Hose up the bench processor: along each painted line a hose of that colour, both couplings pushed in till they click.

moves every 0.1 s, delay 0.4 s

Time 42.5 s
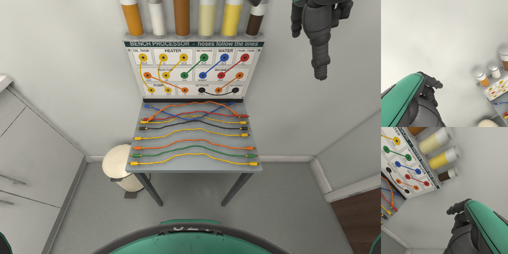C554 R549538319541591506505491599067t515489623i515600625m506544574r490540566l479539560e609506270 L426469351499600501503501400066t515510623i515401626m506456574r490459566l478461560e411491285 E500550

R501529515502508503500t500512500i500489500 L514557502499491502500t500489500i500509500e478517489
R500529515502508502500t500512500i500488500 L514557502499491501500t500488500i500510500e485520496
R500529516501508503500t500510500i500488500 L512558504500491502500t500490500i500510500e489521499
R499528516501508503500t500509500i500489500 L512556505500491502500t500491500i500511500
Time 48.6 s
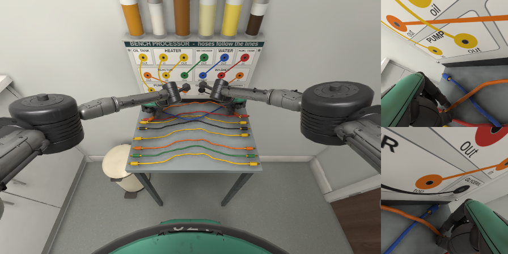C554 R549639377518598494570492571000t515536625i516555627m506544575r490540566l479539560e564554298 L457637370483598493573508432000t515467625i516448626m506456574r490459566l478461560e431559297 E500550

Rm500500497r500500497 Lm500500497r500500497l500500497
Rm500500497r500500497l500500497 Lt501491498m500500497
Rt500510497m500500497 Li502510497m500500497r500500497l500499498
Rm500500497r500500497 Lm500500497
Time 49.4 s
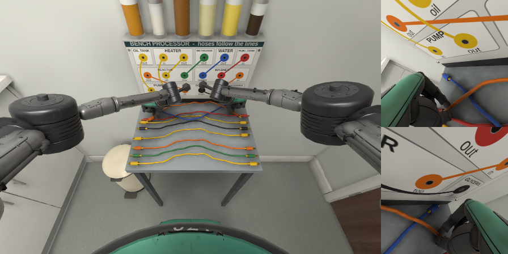C554 R549639377518598494570492571000t516536625i517554626m506544569r490540561l479539555e564554298 L457637370483598493573508432000t515464625i516446626m506456568r490460560l479460554e431559297 E500550

R495497505 L500495499l500499499
R493493505500499500500r500501499 L500492498500501500500t500487496i501512496
R494488503500498500500i501491497 L500489497500502500500t501487496m500500499r500499499
R497479498500495500500 L500482495500505500500e485489501
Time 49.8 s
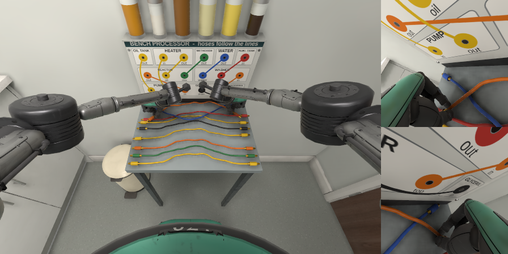C554 R549639377518598494570492571000t516536625i517554626m506544566r490541559l479540553e563554298 L457636370483598493573508432000t516465625i518447626m506456564r490459558l478459552e431559297 E500550

R500471493500493500500 L501477491500507500500t501486496i502513496e479485500
R502470485500489500500e538473499 L500475487500511501500i502513495
R503475477500486499500t500511497i501490497m500500499 L501480483499515501500i502514495
R504483470500484499500i501489496 L500486481499518501500t501484495i502514495
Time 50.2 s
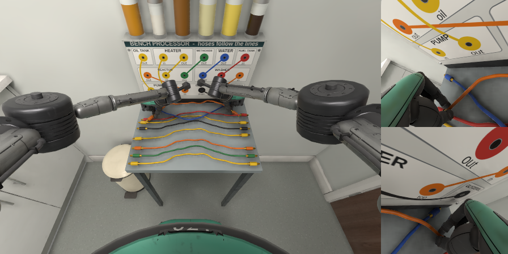C554 R546636379518598494569492572000t516537625i517554626m506544566r490542558l478541553e564552299 L458633369482598494572508431000t515465625i516447626m506455563r490458556l478458551e427557297 E500550

R505489467499482499500t501512496i502488496 L500490480499519500500t502483494i503515494
R506494465499481499500t501514495i502487495 L500494479499519500500t502482494i503516494
R506495464499481499500t501515495i502485494r499501499 L501495478500519501500
R505499464499482500500t501516495i502484494e532491481 L501499476500520501500i502518493
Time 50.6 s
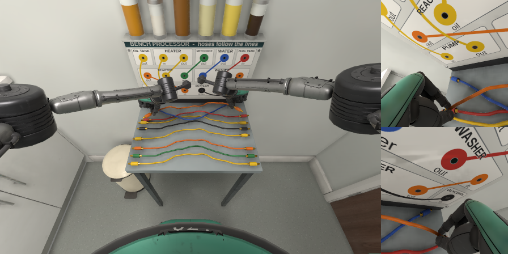C554 R547625372519598498556491583000t515537625i516554626m506544565r490542558l478541553e580543297 L458624364480598497558509419000t515465625i516448626m506455563r490457556l478458551e415552295 E500550

R505503465499482500500t501510497i502489496e528493481 L501502475499520500500t500482494
R505511467499482499500m500500501r500500501l501500501e525497481 L501511472499519500500
R504519468499483499500e521502482 L501518470499518500500
R504524472500484499500i502489497e515507485 L501524469499516500500
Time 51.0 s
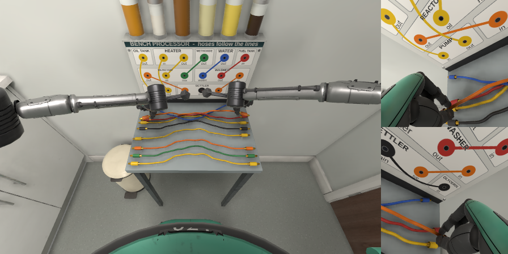C554 R549623358521598502533491594000t515538625i516555626m506544565r490542558l478541553e595539289 L458622356479598502535510407000t516464625i518447626m506455563r490457556l478458551e404549290 E500550

R503525476500487500500e513506487 L500524472500514500500
R503522481499491500500r500500499l500500499 L500522478500510500500
R501517487499494500500 L500517485500506500500e497504496
R500515490m500500499 L500515489499503500500e500503499
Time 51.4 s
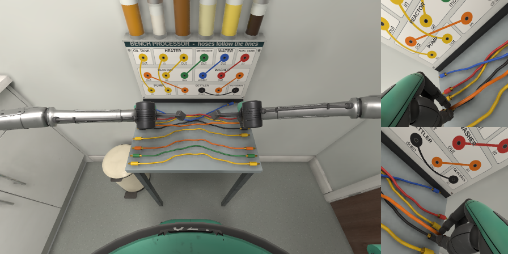C554 R551629344521598508506491599000t515538625i516555626m506544566r490542559l479541553e604539282 L458628343480598507507509401000t515464625i516447626m506455563r490457556l478458551e397549284 E500550

R500515491500498500500 L500514491500503500500
R500509495 L500509495
L499504498
Ri501490497 L500500500
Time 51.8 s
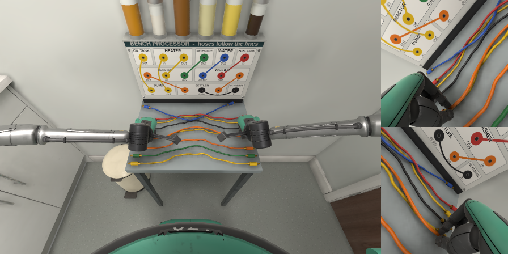C554 R551636338520598509497492600000t515537625i517554626m506544566r490542558l478541553e605541280 L458635337480598509497509400000t515464625i516447626m506455563r490457556l478458551e394551282 E500550

R500500500
hold
Rt500509497i501492497m500500501r500500501l500500501 Lt502484495i503516494m500500501
Rt500502498i500499499m500500504r500500502l500500502 Lt501493497i501505497m500501505r500500503l501501503
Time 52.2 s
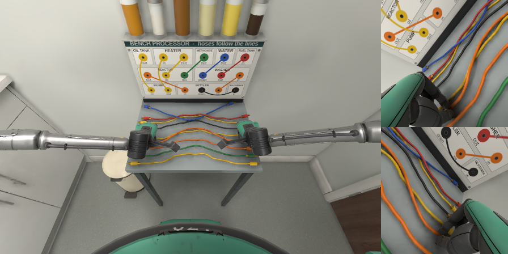C554 R551639336520598509496492600000t515537625i517554626m506544565r490542558l478541552e605543280 L458638335481598510495509401000t515464625i516447626m506455563r490457556l478458551e394552281 E500550

Rt500495499i499510500m500499507r500498507l500499503 Lt500503499i498491500m500501509r500501504l501503505
Rt500494499i499513500m500499508l501497504 Lt499507499i497489499m500499508r500502508l500502504
Rt500494499i499513498r500500504l501498504 Lt500509500i498489499m500500503
Rt500496500i499506499r500500502 Lt500506500i499494499m500500502l500500502
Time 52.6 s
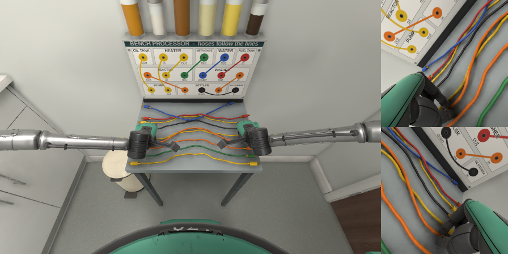C554 R551639336520598509496492600000t515536625i516552626m506544566r490542559l478541553e605543280 L458638335481598510495509401000t516464625i518447626m506456564r490457557l478458552e394552281 E500550

Lt500502500i500498500r500500502
Ri500499501l500500501 Lm500500502r500500502
Rr500500501 Lm500500502l501500502
Rl500501501
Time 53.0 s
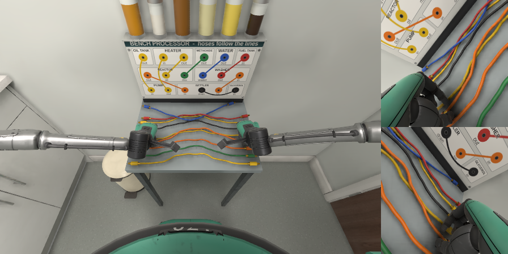C554 R551639336520598509496492600009t515530624i516564625m506543574r490541565l479538558e605543280 L458638335480598510495509401009t515471624i515436625m506456571r490459564l478461556e394552281 E500550

hold
Ll500500501
R500496500 L500495500
R500488500 L500487500
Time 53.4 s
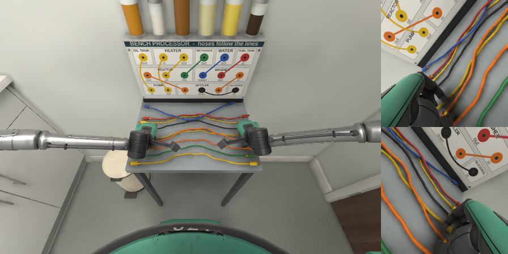C554 R551639336520598509496492600010t515529624i515565626m506543574r490540566l479538559e605543280 L458638335480598510495509401010t515471624i515435625m506456574r490459566l479461558e394552281 E500550

R498479506501498498500 L499479506501501503500
R495475515502495494500 L498476515502504507500
R490476525503492489500e485487517 L497477526503508511500
R485481533504491486500e476489524 L494481534503510514500
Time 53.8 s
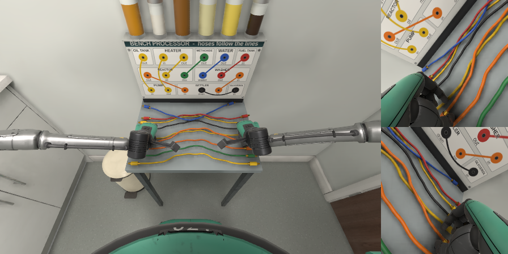C554 R551638336520598509496492600010t515529624i515564626m506543574r490540566l479539559e606542279 L458637335480598510495509401010t515471624i515435625m506456574r490459566l479461559e394551281 E500550

R480488536504490484500e469494527 L492488538504512515500
R477496536505489484500e464500527 L489496539505512516500
R476501535505488484500 L488502539505512516500
R476503535505489484500 L488503539505512516500e514497512
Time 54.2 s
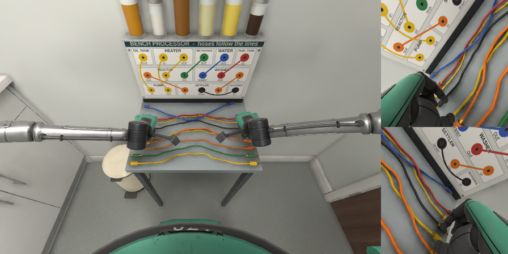C554 R549629344528595514487489599010t515529624i515564626m506543574r490540566l479539559e601537285 L457628342471595514486511402010t515471624i515435625m506456574r490459566l479461559e395547284 E500550

R476504535505489485500 L488505539505511515500e516497512
R478506536505490486500e466518512 L489507540505511514500
R484509538504491488500 L492510540504509512500
R492515538503493490500 L496515539503508510500
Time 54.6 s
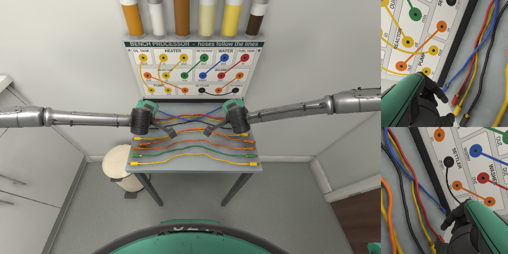C554 R541627358546585525470488595010t515529624i515564626m506543574r490540566l479539559e587538294 L452626358454585526468511406010t515471624i515435625m506456574r490459566l479461559e401545289 E500550

R497512530502495494500 L500513530502505506500
R500508515 L500508515
R501501504501499500500 L501501504501501500500
L500499499
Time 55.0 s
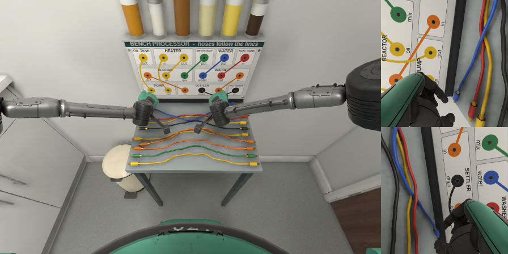C554 R534630374557574536455491589010t515529624i516564626m506543574r490540566l479539559e573545299 L448629375443574537454509412010t515471624i515435625m506456574r490459566l479461559e409547293 E500550

hold
hold
hold
R500501500 L500501500
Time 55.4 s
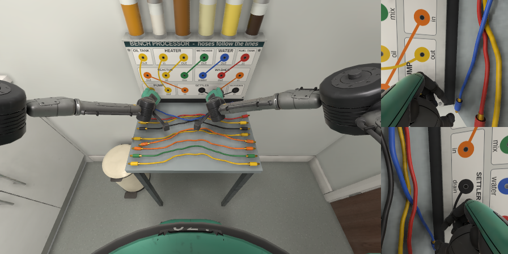C554 R534633380559571539452491587010t515529624i515564626m506543574r490540566l479539559e570547299 L448632381442571541450509414010t515471624i515435625m506456574r490459566l479461559e412549294 E500550

R501501500 L500501499
hold
hold
hold
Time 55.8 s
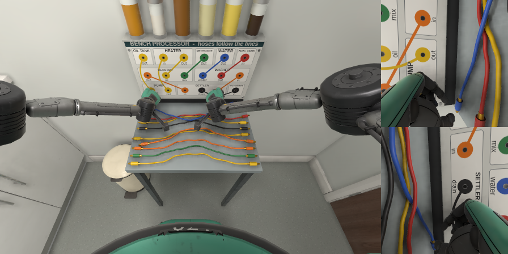C554 R534633380558571539452491587010t515529624i516564626m506543574r490540566l479539559e570547299 L448632381442571541450509414010t515471624i515435625m506456574r490459566l479461559e412549294 E500550

R499507506500498500500 L499506507
R498513510500496500500 L498512513
R498516508 L499515511
R499513504 L500513505
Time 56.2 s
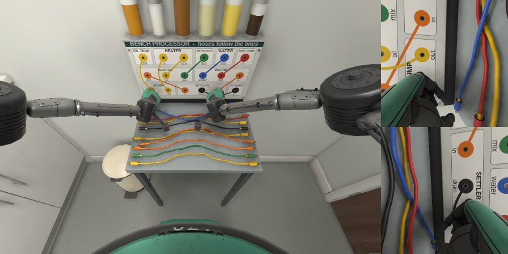C554 R534633380558571539452491587010t515529624i516564626m506543574r490540566l479539559e570547299 L448632381442571541450509414010t515471624i515435625m506456574r490459566l479461559e412549294 E500550

R499510501 L500511500
R499508499 L500508499e506503502
R500506499 L500506499
R501505500 L501506500
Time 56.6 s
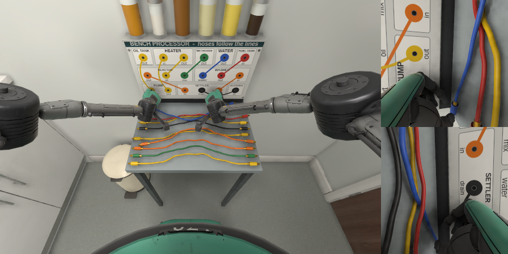C554 R534638383557571541449491586010t515529624i516564626m506543574r490540566l479539559e567551298 L447637385442571540450509414010t515471624i515435625m506456574r490459566l479461559e416553295 E500550

R501504500 L500505500t502500501
Rt503499501
Lt505500501
Rt505499501 Lt506500501
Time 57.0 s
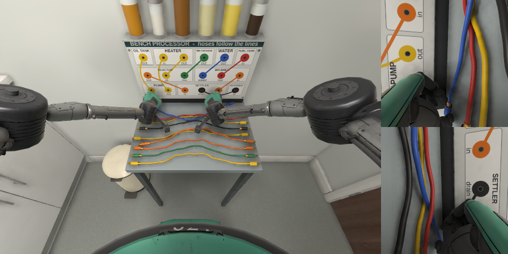C554 R533641384557571542449491586009t513530624i515564626m506543574r490540566l479539559e566553299 L447640385442571541450509414010t512471624i515435625m506456574r490459566l479461559e418554296 E500550

hold
Rt503504501i500494500 L498504501500500500500t504494500i500504500
hold
Rt503505500i501493500 Lt503494500i500504500
Rt503507500i501493500 Lt504494500i501505500
Rt504508500i501493500 Lt504494500
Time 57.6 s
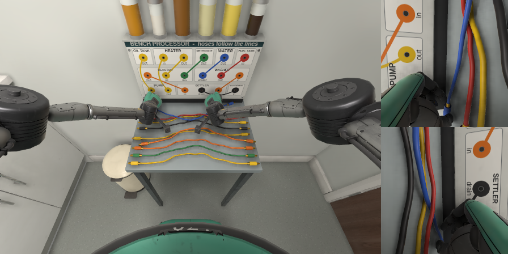C554 R533641384557571542449491586008t512531624i515563626m506543574r490540566l479539559e566554299 L447640385442570541450509414009t512470625i515436625m506456574r490459566l479461559e418554296 E500550

Ri501493499 Lt504497500i500501500
Rt503507499i501492498 Lt504493498i501506498m500500499r500500499
Rt502509499i501492498 Lt504488496i502511496m500500497r500500497l500500497
Lt505485494i503515494l501500497
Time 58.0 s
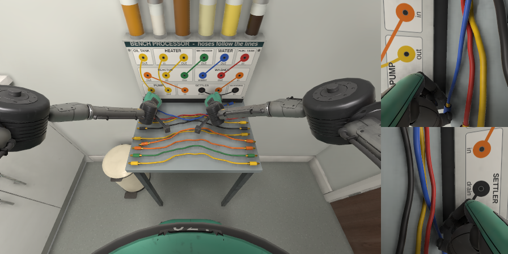C554 R533641384557571542449491586000t512537625i516556627m506543574r490540566l479539559e566554299 L447640385442570541450509414003t511466625i516439626m506456574r490459566l479461559e418554296 E500550

Rt503509497i501491497r500500499 Lt504486495m500500497r500500497
Rt504514495i503484495m500500497r500500497l500500498 L500504499t504486495i502515495m500500497r500500497l501499498
Rt505518493i504479492l501500497 Lm500500497l501499498
Rt504519493m500500497r500500497 Lm500500497r500500497l500500498
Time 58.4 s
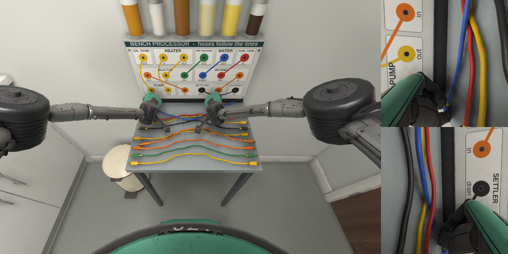C554 R533641383557571542449491586000t512539626i516555627m506543574r490540566l479539559e566554298 L447640385442570541450509414001t512464624i516440625m506456572r490459564l479461557e418554296 E500550

Rm500500497r500500497l501501498 Lt504486496m500500497r500500497l500500498
Rm500500497r500500497l501500498
Rm500500497r500500497l500500498 Lm500500497r500499497l500499498
Rm500500497r500500497l500500498
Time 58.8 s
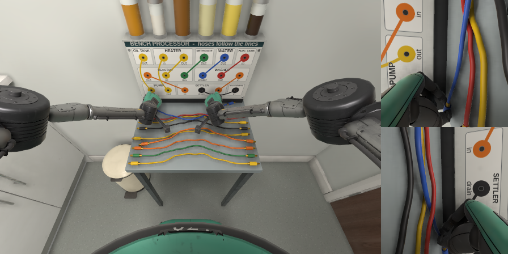C554 R533641384557571542449491586000t512539625i516554626m506543571r490540563l479539557e566554298 L447640385442570541450510414001t512464624i516440625m506456568r490460561l479460554e418554296 E500550

Rm500500497l500500498 L499502499
R501502500m500500497r500501497l500501498 L500497498m500499497r500499498l500499499
R501501500m500500497l500501498 L500491498499499500500
R502500499499501500500m500501498 L501481496500498500500t503488496i502513495l500499499
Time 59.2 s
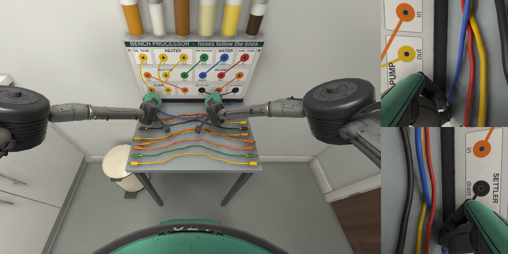C554 R533641384557571542449490586000t512539625i516554626m506543567r490540559l479540554e566554298 L447640385442570541450510414001t512463624i516440625m507455565r490459558l479459552e418554296 E500550

R503500497500503500500r500501499l500501499 L502474492500496500500t502492498i501508498r499499499
R505500496500505500500m500501499l500501499 L503471486500493500500t502494498i501507498m500501501r499499500
R505500495500506500500t504516495i503483494m500501499r499501499 L505472480500491500500t502491498i501508498l500500501e492484501
R506500494500507500500t504514495i503485494r499501499 L506480471500488500500t502490497i502510497
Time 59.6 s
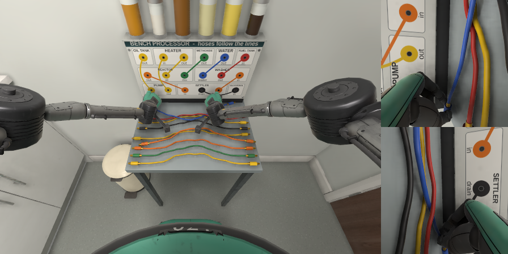C554 R534641383557571541450491586000t512539625i516554626m506544564r490541557l478541552e566553298 L448635383441570540452509413001t512464624i516441625m507454562r490458556l478458551e416552295 E500550

R506500493500507500500t503511497i502489496 L506488464500486501500t502488496i502511496
R507500493500508500500m500500501r500501501l500500501 L506495459499485501500t502487496i502513496l501500499
R507501493499508500500t503512497i502486496 L507498458499485500500t503485495i502514495m500500499e503504500
R507501494499508500500t503512496i502485495 L507504460500485500500e508508501
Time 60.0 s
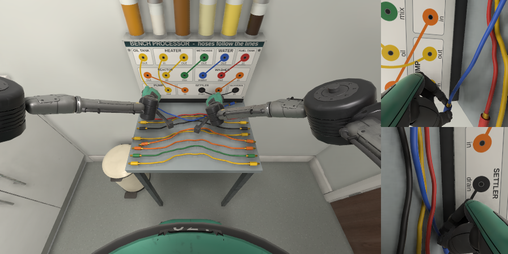C554 R536640381561571536458491590000t513539625i517555627m506545563r490542556l478542551e566554298 L449625374437571532464510407001t512465624i516441626m507455563r490457556l478458552e412546295 E500550

R507501494500507499500t503513496i502484495r500500499l501500500 L507511464500485501500e512513502
R506501495500507499500t503515495i502483494m500500499l501500499 L506519469500486501500e515518501
R505500496500506500500i503483494 L505524474499488500500
R504500497500505500500t504517494i503482493 L503522482500491500500t503487496i502512496
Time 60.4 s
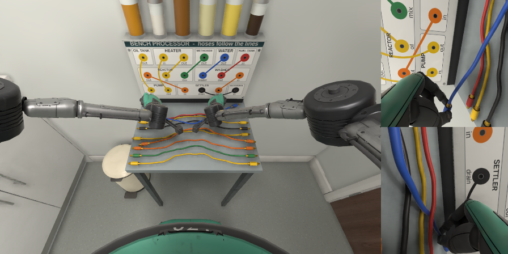C554 R538641379564571530466491594000t513540625i517555627m506545564r490543557l478542552e566555298 L451625359432571520480509402001t512464624i516441625m507455563r490457556l478458551e412548295 E500550

R503500497500503500500t504515495i503484494 L502520488500494500500t503492498i501508498
R501500498500502500500t504512496i503486495 L501517494500497500500t503493498i501506498m500500501l500500501
R501500499t504513496i503485495 L501515496t502493498m500500502r500500501l500501501
R501501499i502484494 L501509498500499500500
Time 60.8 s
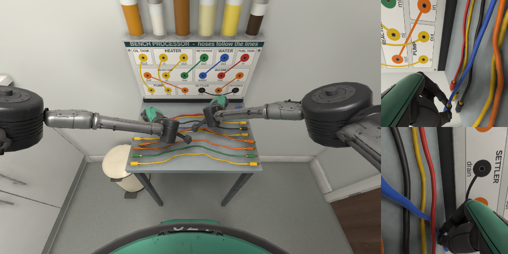C554 R541641376567571524475491596000t512540625i516555626m506545563r490543556l478542551e566555297 L453634348430571508498509400001t512464624i516441625m507455562r490457556l478458551e418555295 E500550

Rt503515495i502482494 Ll501501501
Rt503517494i502481493 L500500500
Rt504518493i503480492 L500500500
hold
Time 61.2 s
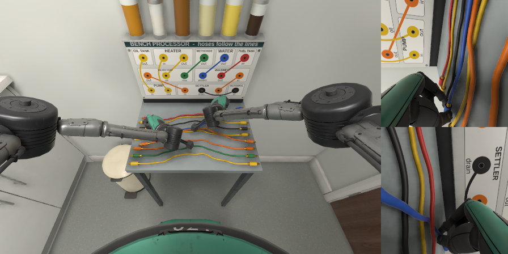C554 R541641376567571523476491597000t513539625i517555627m506545563r490543556l478542551e566555297 L453639346429571506500509400002t513465624i516440625m507455564r490457557l478459552e420559294 E500550

hold
hold
hold
Rt504518494i503482493l499500500 Lt501495499i501505499
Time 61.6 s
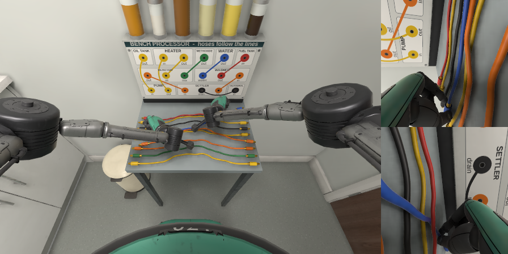C554 R541641376567571523476491597000t512539625i516554626m506545563r490543556l478542551e566555297 L453639346429571506500509400002t513465624i516440625m507455564r490457557l479459552e420559294 E500550

Rt504509496i502490496m500499503r500499502l500499501 Lt500499500i500501500
Rt503497499i500503499m500499506r500499504l501499503 Lt500501500i500499500
Rt503491499i499510499m500498507r500498508l501498508 Lt500501500i500499500
Rt503489500i499511499m500500504l501498507 Lt500502500i500498500
Rt503490501m500500502 Lt500503500i499498500
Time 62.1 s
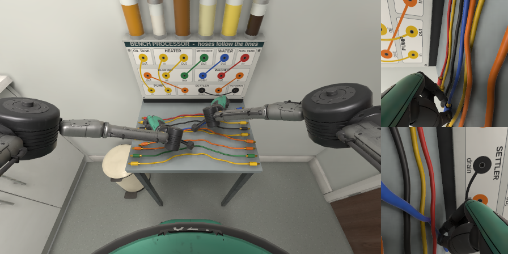C554 R541641376567571523476491597000t512539625i516554626m506545563r490542556l478542551e566555297 L453639346429571506500509400002t512465625i516440626m507455564r490457557l479459552e420559294 E500550

Rt503491501i499503500m500500502r500500502 Lt500504500i499496500
Rm500500502r500500502l500500501 Lt501504500i500498500m500500502r500501502l500500501
Rt504494501m500500502 Lt502502500i500499500l500500503
Ri500499500m500500502 Lm500503505r500503504l500501503
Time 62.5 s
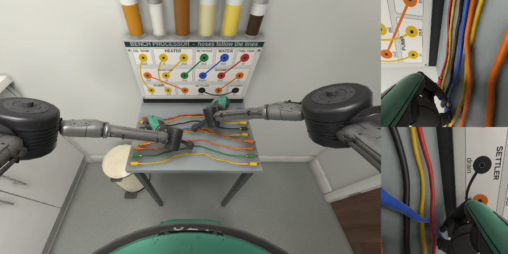C554 R541641376567571523476491597008t513531624i515564625m506544570r490540564l479539559e566555297 L453639346429571506500509400006t512468625i516438626m507455564r490457557l479459552e420559294 E500550

Rt505496501m500500502 Lm500502505r500502504
Rm500500502 Lt501500500m500500503r500502504l501502503
Rt505497501 L500500500t501500500m500500502r500500502l501501503
Lt501500500m500500502r500500502
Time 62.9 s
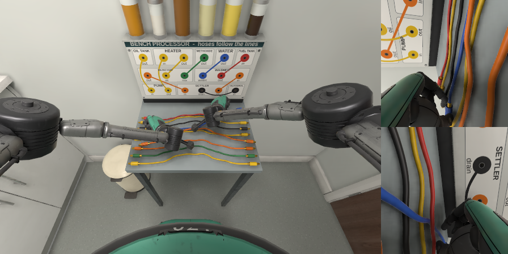C554 R541641376567571523476491597011t513528624i515565625m506543572r490540566l479539560e566555297 L453639346429571506500509400010t513471625i516435626m507456566r490458559l478459554e420559294 E500550

Rt506497501 Lt502501500r500500502l500500502
Rt506498501 Lm499500502r500500502
R500499499 L500498500r500499501
R500492499 L500490501m500499502r500499501
R503484498 L499482504
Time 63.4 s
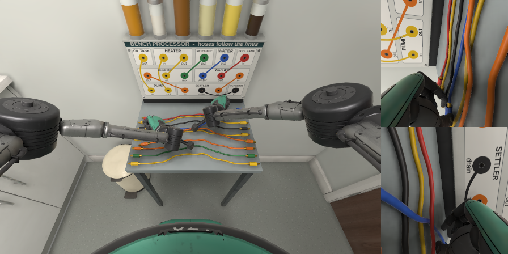C554 R541640376567571523476491597011t514528624i515564625m507543574r490540566l479539560e566555298 L453639346429571506500509400009t514471625i516435626m507458571r490460564l479461558e420559294 E500550

R514479496t502500500 L498479514500502500500e495485505
R524480492500500500500t497502500 L496482524t499500500
R532487490500499500500t496503500e532483495 L495487532500503501500
R535494488 L494493536500504500500
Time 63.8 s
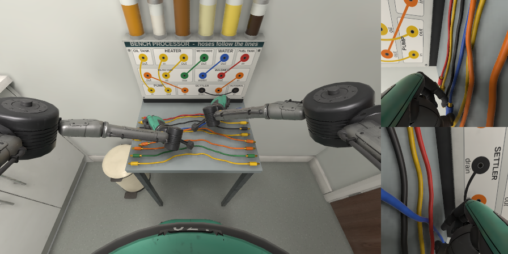C554 R541639376567571523476491597012t519527625i515564625m507543574r490540566l479539560e568553298 L453637346429571506500509400010t516471625i516435626m506457573r490460566l478461559e419558294 E500550

R535501488500499500500 L494501537500504500500
R529506489 L494506531500503500500
R517505494 L497505518
R506502498
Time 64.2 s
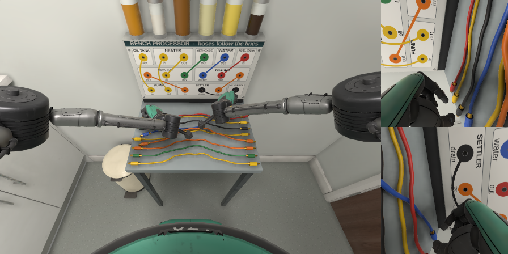C554 R551632372566571524475491596010t516528625i515564625m507543574r490540566l479539560e580547296 L451631357429570508497509400010t515471625i516435626m507457574r490460566l478461559e419553296 E500550

hold
hold
hold
L500500500500501500500
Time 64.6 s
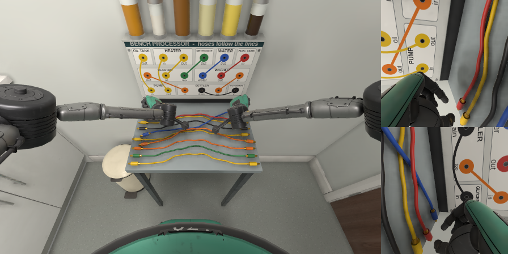C554 R560634369566571525474491596010t516529625i515564625m507543574r490540566l479539560e586547293 L450632367429570510494508401010t515471625i516435626m507457574r490460566l478461559e421554296 E500550

R500499500 L501500499
hold
hold
hold
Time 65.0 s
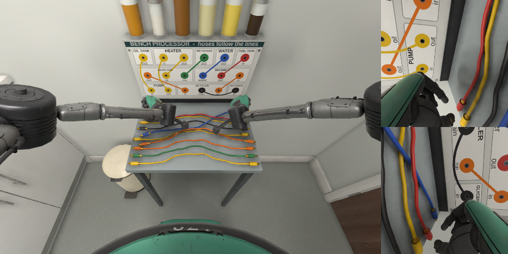C554 R560633369566571524474491596010t516529625i515564625m507543574r490540566l479539560e586547293 L450632367430570511493509401010t515471625i516435626m507457574r490460566l478461559e421554296 E500550

R500506499500499500500 L501506504
R500512499499498500500 L501512507500501499500
R500514499 L501514506
R500511500 L500510503
R499508500 L500508500
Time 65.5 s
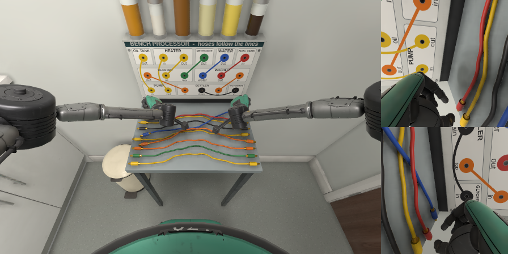C554 R560633369566571524474491596010t516529625i515564625m507543574r490540566l479539560e586547293 L450632367430570511493509401010t515471625i516435626m507457574r490460566l478461559e422555296 E500550

R499506500 L500506499
R499505499 L500506498
R500505499 L500506498t501500500e503500501
R501505500 L500506499
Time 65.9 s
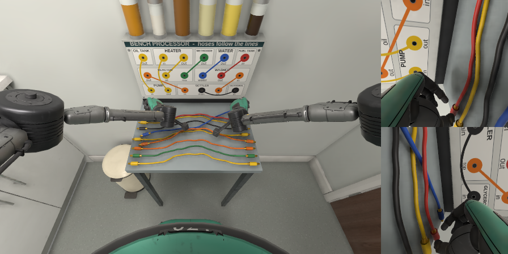C554 R560638369566571525473492596010t516529625i515564625m507543574r490540566l479539560e585550293 L450637369430571512492509401010t515471625i516435626m507457574r490460566l478461559e424557296 E500550

R501507500e495502502 L500506500i499500499
Rt502499500
Rt504499500 L499504500500500500500
Rt506498500 Lt505501500
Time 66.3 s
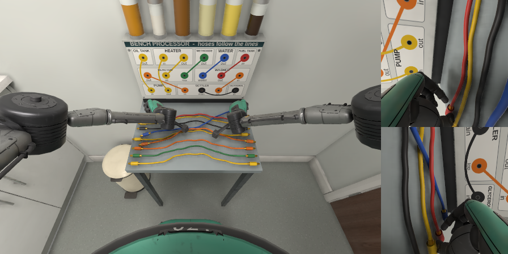C554 R560640369566571525473492596009t514530625i515564625m507543574r490540566l479539560e584551293 L450639369430571512492509401009t514471624i516435626m507457574r490460566l478461559e426558296 E500550

hold
R501504500t507498500 Lt507501501
Rt505503501i501496500 Lt504497501i500503501
Rt504503501
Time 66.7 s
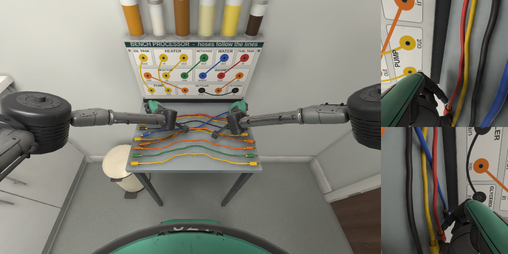C554 R560641369566571525473492596008t511530624i515564625m507543574r490540566l479539560e583551294 L451640369430571512492509401009t511470624i515436625m507457574r490460566l478461559e426558297 E500550

Ri500495500 Lt504495500i501505500
Rt504505500i501494500 L498504501t504494500i501507500
Rt504506500i501494500 Li501507500
Ri501492499 Lt503495500i501507499
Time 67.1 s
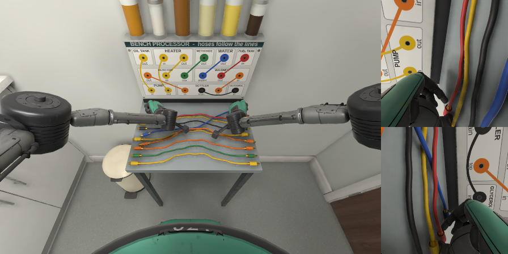C554 R560641369566571525473492596008t511530624i515564626m507543574r490540566l479539560e583551294 L451640369430571512492509401008t511470624i515437626m507457574r490460566l478461559e426558297 E500550

Rt503505500i501491499 Lt503494498i501507497
Rt504502500i501494499 Lt504485495i503516494m500500498r500500497l501499498
Rt504510497i502486495m500500499r500500499l500500499 Lt505477491i504524489m500500497
Rt505519493i504478491m500500497r500500497l501500497 Lt505477491i505526489m500500497r500500497l501499497
